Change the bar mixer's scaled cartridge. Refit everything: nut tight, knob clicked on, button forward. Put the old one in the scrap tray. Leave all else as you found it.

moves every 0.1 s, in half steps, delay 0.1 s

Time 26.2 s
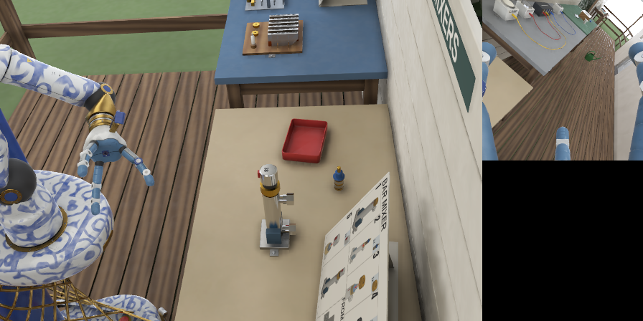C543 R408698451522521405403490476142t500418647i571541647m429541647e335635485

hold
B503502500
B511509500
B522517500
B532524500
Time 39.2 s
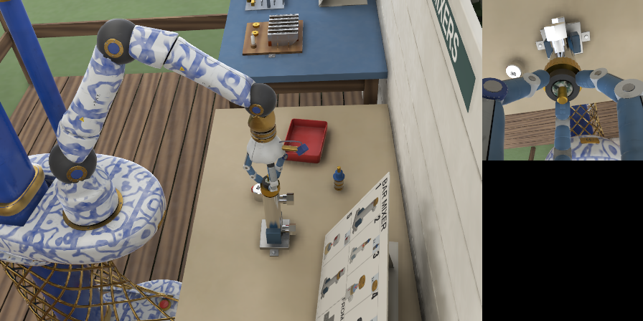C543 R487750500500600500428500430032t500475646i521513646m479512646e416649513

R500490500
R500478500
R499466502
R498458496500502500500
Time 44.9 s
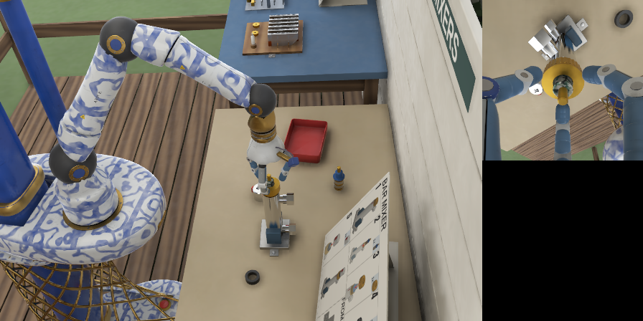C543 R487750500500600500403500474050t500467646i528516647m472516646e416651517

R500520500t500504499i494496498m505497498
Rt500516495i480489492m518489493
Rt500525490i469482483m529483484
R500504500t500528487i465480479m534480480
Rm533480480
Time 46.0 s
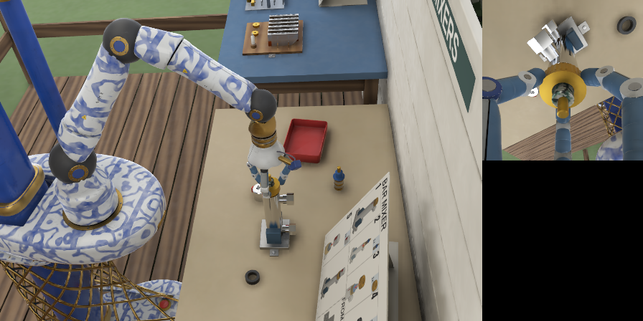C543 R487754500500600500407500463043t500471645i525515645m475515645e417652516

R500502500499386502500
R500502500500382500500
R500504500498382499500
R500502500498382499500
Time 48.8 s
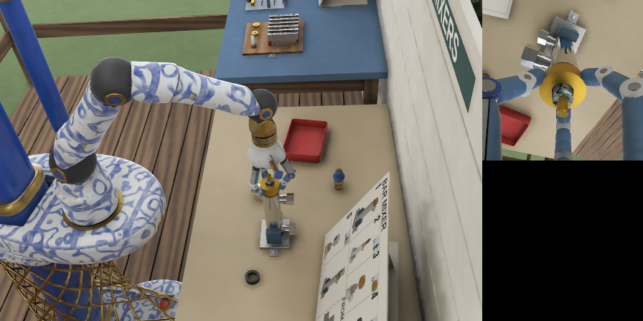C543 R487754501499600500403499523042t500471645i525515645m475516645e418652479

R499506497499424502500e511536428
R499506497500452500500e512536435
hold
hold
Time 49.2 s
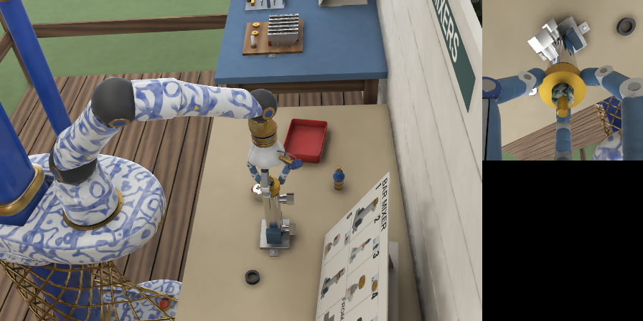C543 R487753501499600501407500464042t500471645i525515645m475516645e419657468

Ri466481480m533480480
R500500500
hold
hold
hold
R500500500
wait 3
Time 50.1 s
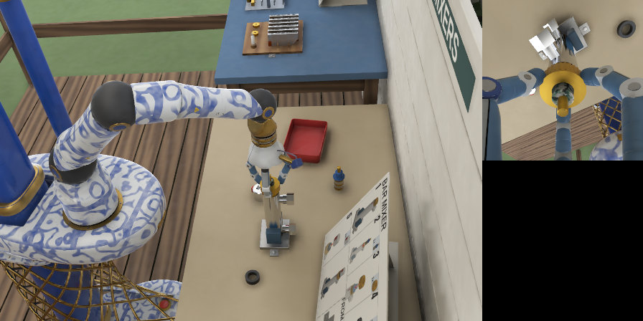C543 R487753501500600500408500461043t500471645i525515646m476516645e419658467

Rt500525489i467482481m532480481
R501502498t500513496i483490493m516490493
R501506498t500499500i500500501m501500500e503508490
R501506498500502500500i501500500m499500500e505512487
R501506498500510500500t500499500i501501500m499501500e504510489
R501504498500548500500t500499500i501501500m499500500
R501500498500590500500t500497500i502501500m498501500
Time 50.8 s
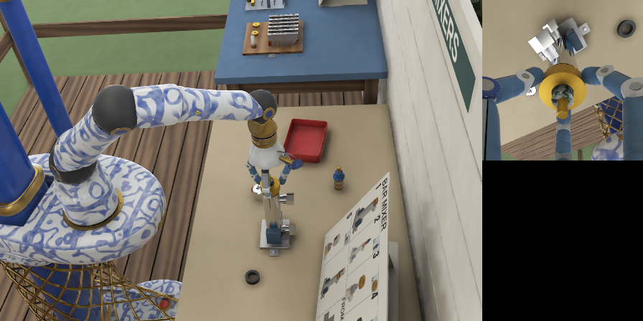C543 R487754501500600500407500464047t500469646i527516646m473517646e420659466

R500498500501612498500t500497500i502501500
R500498500501616498500
R500498500501616498500t500500499i502501500m499500500
R500498500501616498500t500499500i502501500m498500500
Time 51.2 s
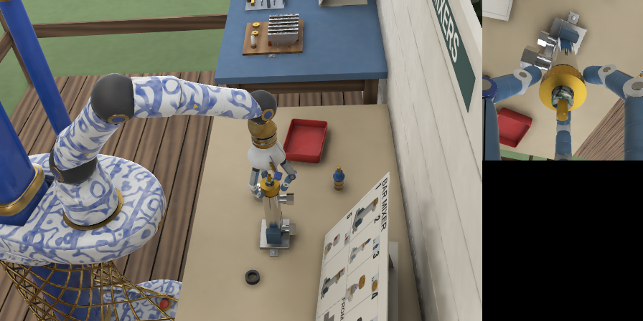C543 R487754500500600500406500534052t500466646i529517646m471518646e419655472

R500500500503616499500
R500500500503614499500t500498501
R500500500502614501500i501501500m498500501
R500498500500616500500
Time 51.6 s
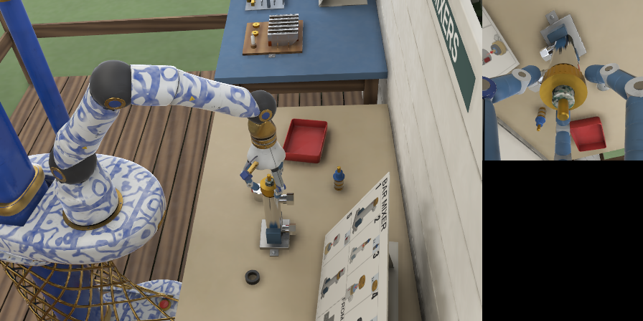C543 R487754500500600501462500593055t500465646i531518646m470518646e418652479

R500498500501616498500
R500498500501616498500
R499498502503616499500
R500500500503616499500
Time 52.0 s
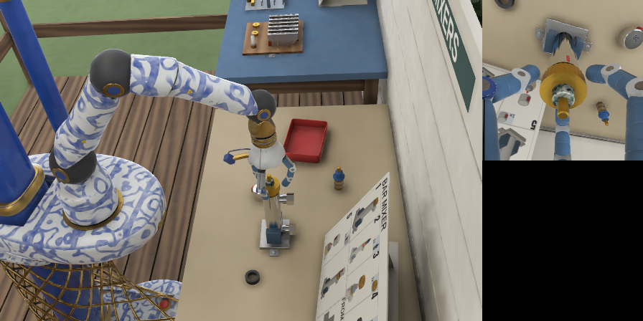C543 R487754500501600500544500590057t500464646i531519646m468518647e417650485

R500500500502616501500
R500500500502616501500
R500500500503614499500
R500500500501614498500
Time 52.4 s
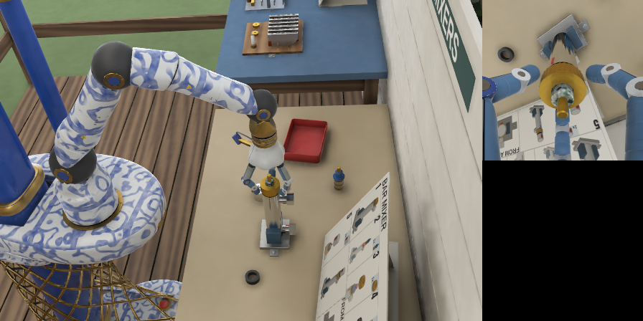C543 R487754500500600500596500527057t500464646i531519646m468518647e417650491

R499500502501616498500
R499500502501616498500
R500498500503616499500
R501498498502616501500
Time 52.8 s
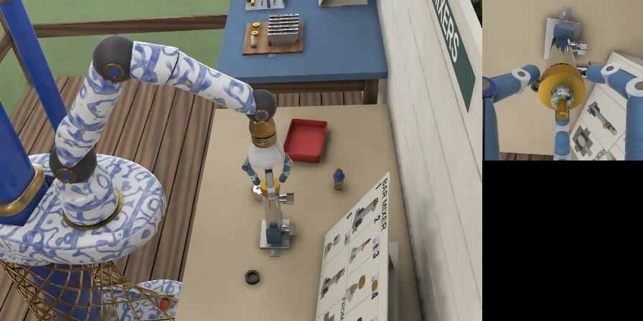C543 R487754501500600500585500447057t500464646i531519646m468518647e417649496

R500500500502616501500
R500500500501616498500
R498500499501616498500
R498500499501616498500
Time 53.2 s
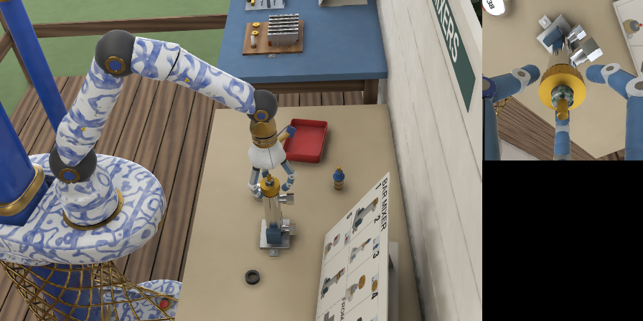C543 R487754500500600500517500402057t500464646i531519646m468518647e417649501

R499500502502614501500
R499498502502614501500
R500500500500616500500
R500500500500612500500t500502500i498498500m503499499
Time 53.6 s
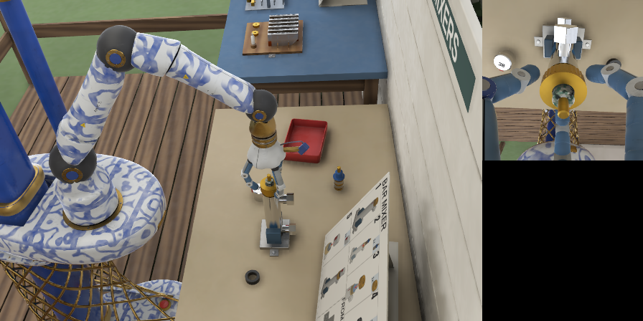C543 R487754500500600500448500415057t500464646i531519646m468518647e417649506

R500500500501586498500t500504500i496497500m505498499
R500500500501554498500m505498500
R500500500500524500500t500504500i496498500m504498500
Rt500504500i496498500m503498500
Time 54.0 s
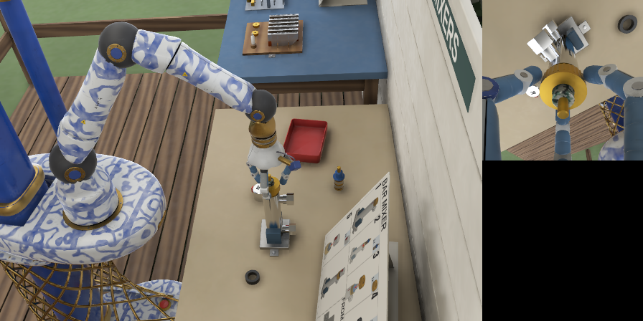C543 R487754500500600500404500472050t500467646i529516646m472517646e417650510

Rt500504500i501500500m504497500
R498500499500496500500t500504499i494496498m506496498
R498500499500482500500t500514494i480488491m520488491
R500500500500464500500t500524489i468482482m531482482
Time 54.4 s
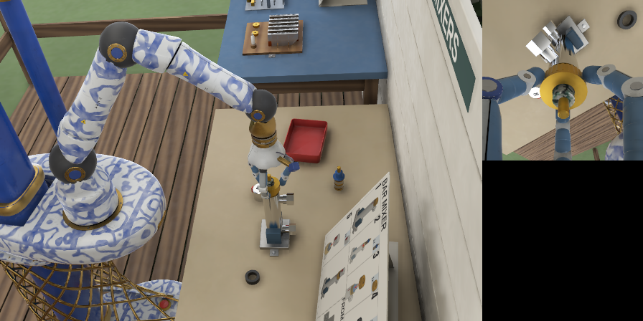C543 R487754500500600500403500474046t500470646i528516646m473516647e417650510

R500498500500432500500t500527487i467481480m533482480
R500498500498402499500i467481480m533482480
R500498500498386499500
R500496500497384501500
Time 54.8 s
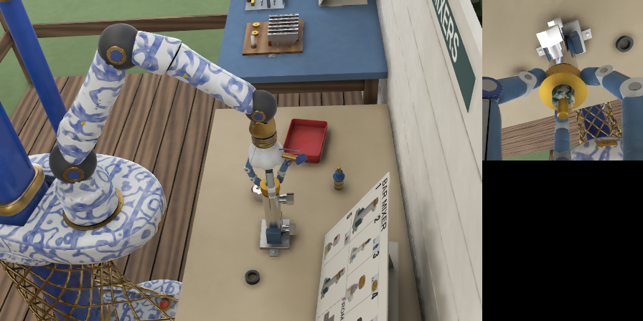C543 R487754500500600500425500434043t500471645i526515646m474514646e417649507

R500496500499384502500m534483480
R501498498500384500500
R501498498500384500500
R501496498498384499500
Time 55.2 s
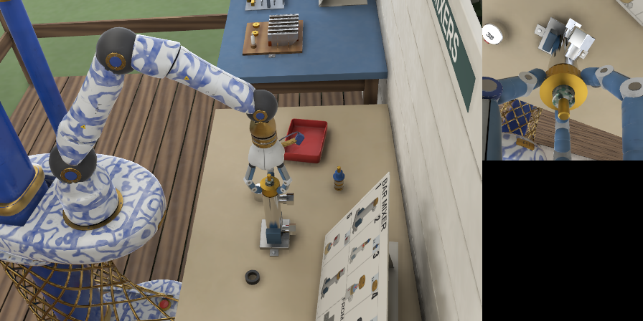C543 R487754501499600500499500400043t500472645i526515646m474514646e417649502

R501498498498384499500
R501498498498384499500
R503496499497384501500
R503496499497384501500
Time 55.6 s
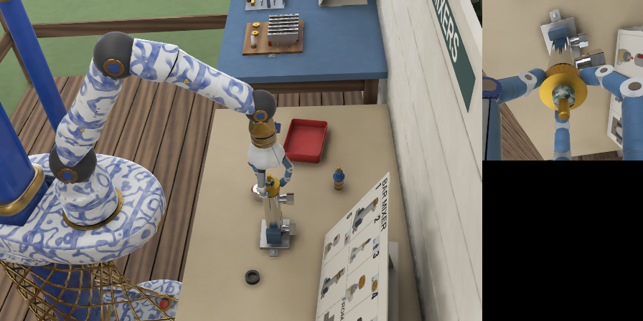C543 R487754500500600500573500432043t500472645i526515646m474514646e417649498

R503498499500384500500
R503498499500384500500
R503498499498384499500
R502498501498384499500
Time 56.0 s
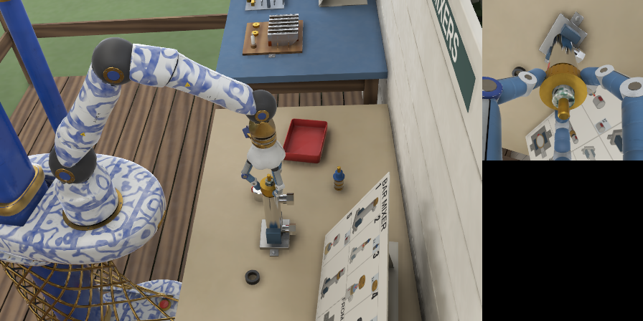C543 R487754500500600500600500509043t500471645i526515646m474514646e417649493

R502498501497384501500
R502498501497384501500
R502498501498384499500e501506466
R500498500500384500500
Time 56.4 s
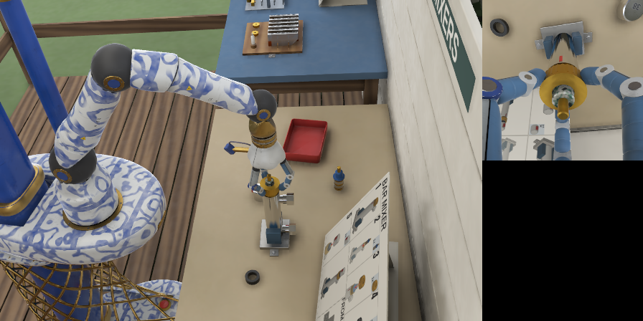C543 R487754500500600500560500580043t500472645i526515646m475514646e417650488

R500498500499384502500
R500498500497384501500
R500498500498384499500
R500498500498384499500
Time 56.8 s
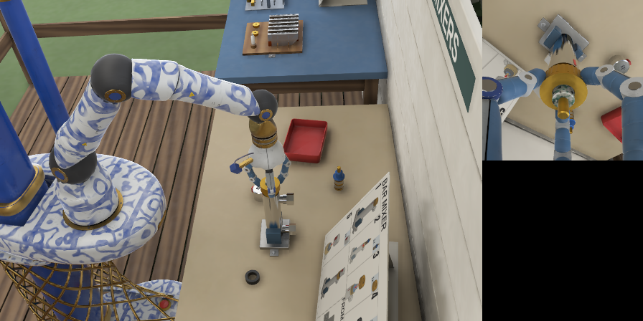C543 R487754500500600500481500598043t500472645i526515646m475515646e418652481

R500498500497384501500m534483479
R500498500499384502500
R498498499500384500500
R498498499500384500500
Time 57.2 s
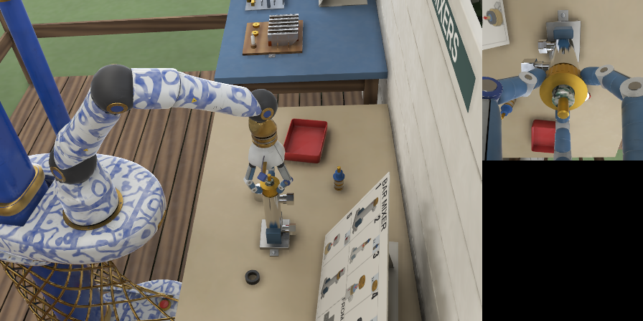C543 R487754501500600500420500560043t500472645i526515646m475515646e419654475

R499498497498384499500
R499500497497392501500e506526457
R499500497498430499500
hold
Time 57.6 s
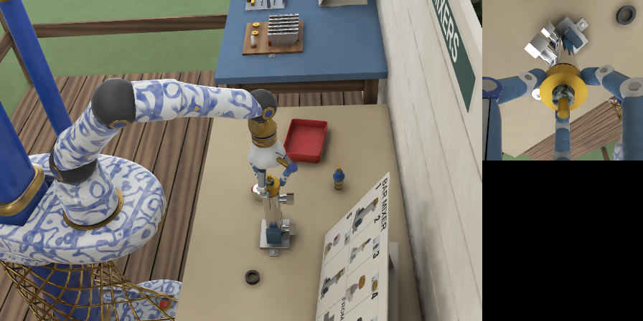C543 R487754501500600500402500481043t500472645i526515646m474515646e420658467

R499500497500496500500
hold
hold
R500500500500500500500m535484479
